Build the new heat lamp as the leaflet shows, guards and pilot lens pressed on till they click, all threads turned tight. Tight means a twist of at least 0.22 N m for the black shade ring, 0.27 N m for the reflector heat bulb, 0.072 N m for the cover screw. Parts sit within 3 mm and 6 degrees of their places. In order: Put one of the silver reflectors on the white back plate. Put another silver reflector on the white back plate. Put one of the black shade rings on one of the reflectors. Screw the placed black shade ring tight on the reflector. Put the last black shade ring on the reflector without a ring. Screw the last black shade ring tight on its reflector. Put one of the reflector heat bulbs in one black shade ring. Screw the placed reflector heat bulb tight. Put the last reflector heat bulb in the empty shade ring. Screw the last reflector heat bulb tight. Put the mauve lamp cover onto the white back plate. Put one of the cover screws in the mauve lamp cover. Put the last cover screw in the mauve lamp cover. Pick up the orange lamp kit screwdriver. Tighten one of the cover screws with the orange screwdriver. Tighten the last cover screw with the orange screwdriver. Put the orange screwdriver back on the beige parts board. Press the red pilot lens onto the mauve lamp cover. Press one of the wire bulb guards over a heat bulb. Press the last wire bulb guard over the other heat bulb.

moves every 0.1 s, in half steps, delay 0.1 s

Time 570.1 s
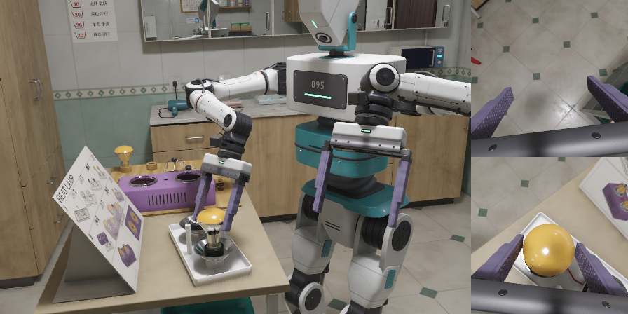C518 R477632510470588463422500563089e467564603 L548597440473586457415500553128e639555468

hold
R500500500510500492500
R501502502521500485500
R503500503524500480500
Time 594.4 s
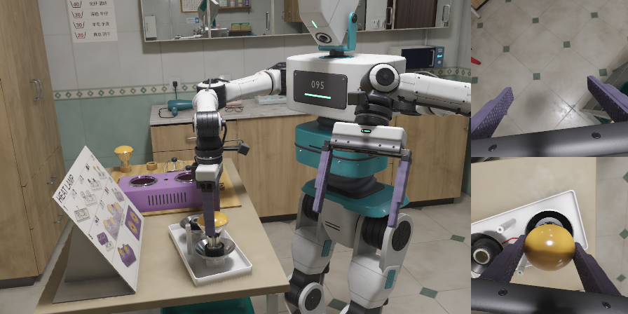C518 R478633511500600500479500402078e478562586 L548597440473586457415500553128e639555468

R500502500498604499500
R500502500498604499500
R501500498498606499500
R501500498498606499500
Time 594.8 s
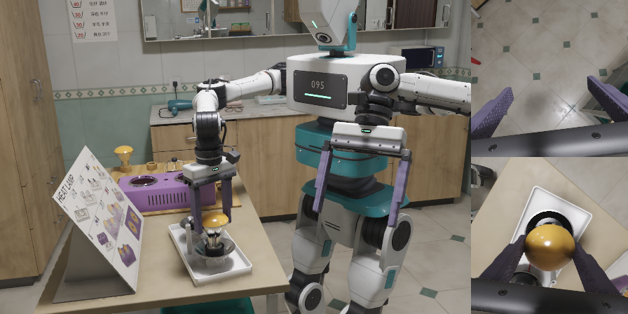C518 R478633511500600501415500448078e478562586 L548597440473586457415500553128e639555468

R500500500498604501500
R500500500498604501500
R500502500498604501500
R500502500500604500500
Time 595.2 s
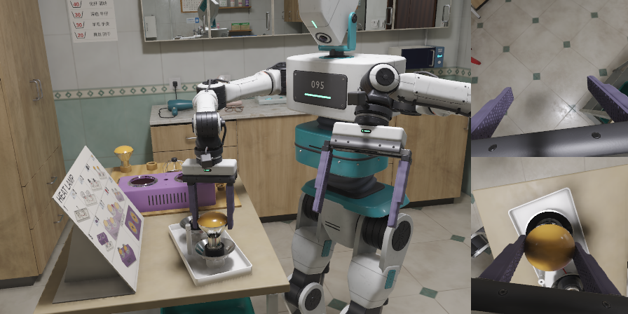C518 R478633511500600500403500525078e477562586 L548597440473586457415500553128e639555468

R500500500500606500500
R500500500500606500500
R500500500500606500500
R500500500500604500500
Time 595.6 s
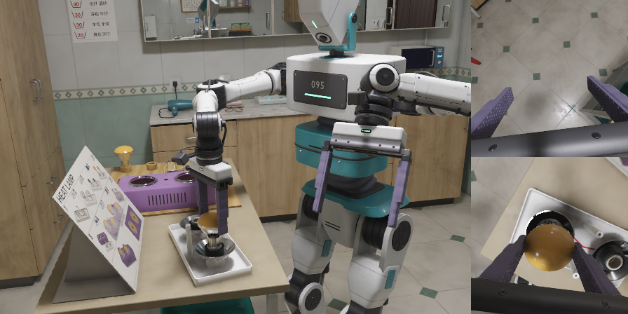C518 R478634511500600500460500592078e477563586 L548597440473586457415500553128e639555468

R500500500500604500500
R500500500500606500500
R500500500500600500500
R500500500500576500500
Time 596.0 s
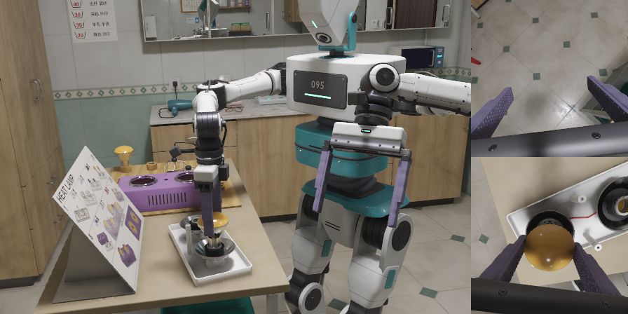C518 R478634511500600500530500596078e478563586 L548597440473586457415500553128e639555468

R500500500500550500500
R500500500498538499500
R500500500498536499500
R500500500500538500500
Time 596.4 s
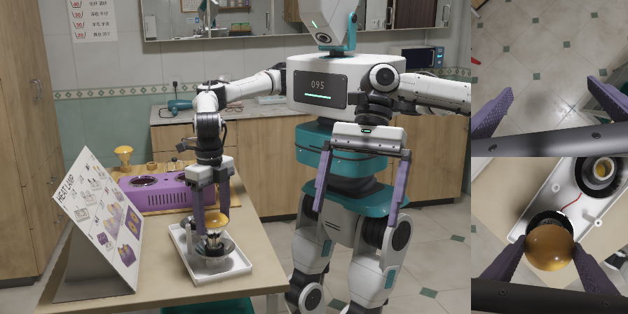C518 R478634511500600500568500573078e478563586 L548597440473586457415500553128e639555468

R500500500500536500500
R500500500500522500500
hold
hold
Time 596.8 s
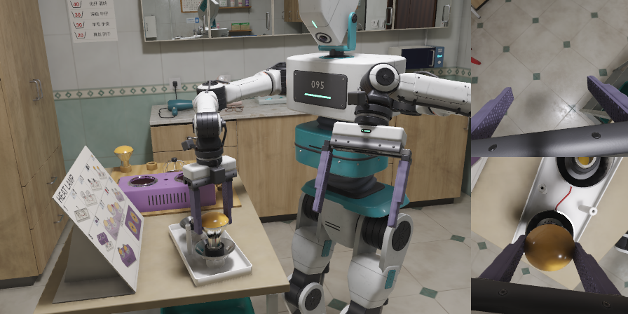C518 R478634511500600500582500557078e478563586 L548597440473586457415500553128e639555468

R500500500500504500511
hold
hold
hold
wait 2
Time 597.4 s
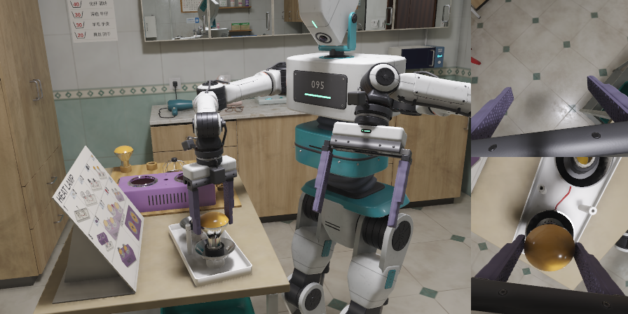C518 R478634511500600500583500556089e478563586 L548597440473586457415500553128e639555468

hold
hold
R500476500
R500450500
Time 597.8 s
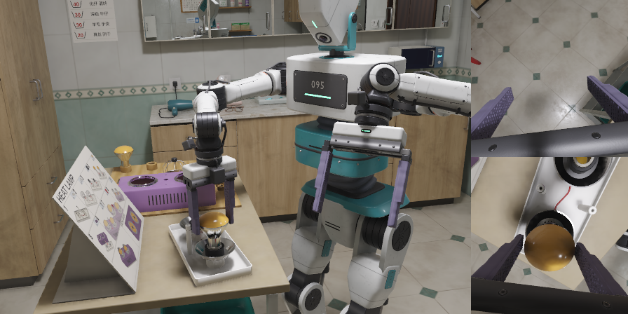C518 R478632511500600500583500555089e477562586 L548597440473586457415500553128e639555468

R500434500
R496432507500500500507
R479440534503496503500e481478524
R461452562504490507500e467480547 Le499504498
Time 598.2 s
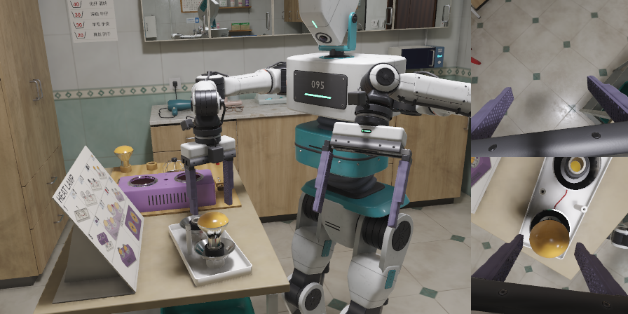C518 R478619513499600500583501556089e477557587 L548597440473586457415500553128e639555468

R450462580506488508500
R447466589508490508500
R447466591508490508500
R446472593507490506500
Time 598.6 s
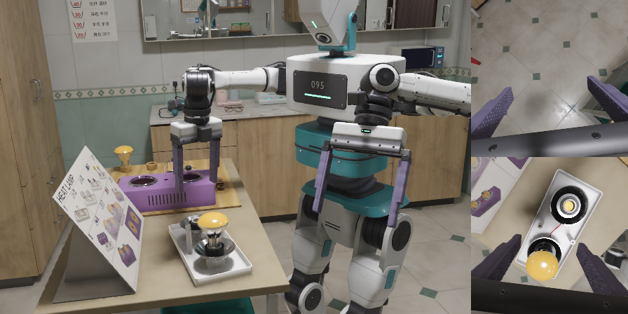C518 R465610533491600504578504563096e467551605 L548596440473586457415500553128e639556468

R446476593507490506500
R448478594507490506500
R448478594507492506500e485480579
R448482594507492506500e492470585
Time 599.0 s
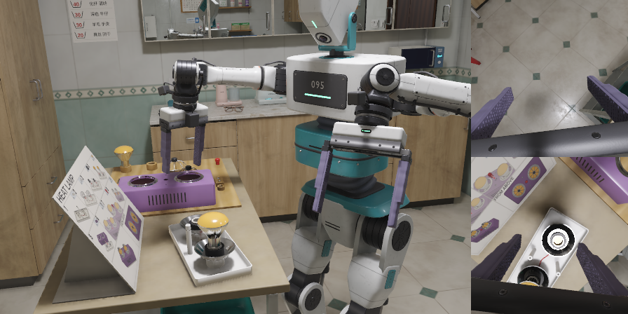C518 R453604554486599507572505569096e461548623 L548597440473586457415500553128e639556468

R447486596507492506500
R449486596507492506500
R449488596507492506500
R447490596507492506500
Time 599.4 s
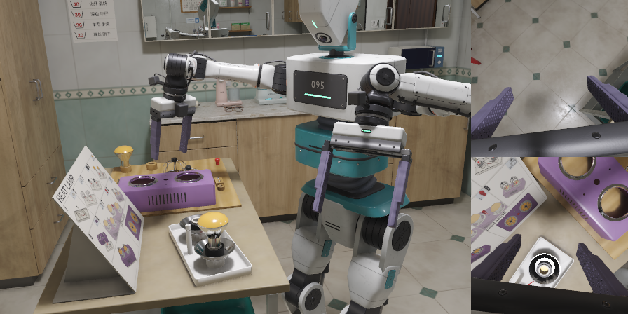C518 R443602573481598510568506573096e461546638 L548597440473586457415500553128e639556468

R449494596507492506500
R449494596507492506500
R449496596507492506500
R449498596506494508500
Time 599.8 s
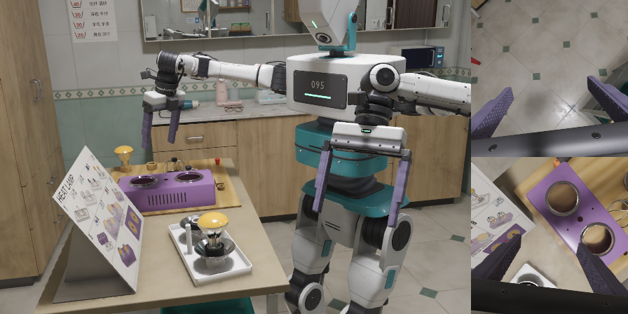C518 R432600594476596513563505578096e463547656 L548597440473586457415500553128e639556468

R449500596504494507500
R451500597505492505500
R451504597507492506500
R451506597506492508500
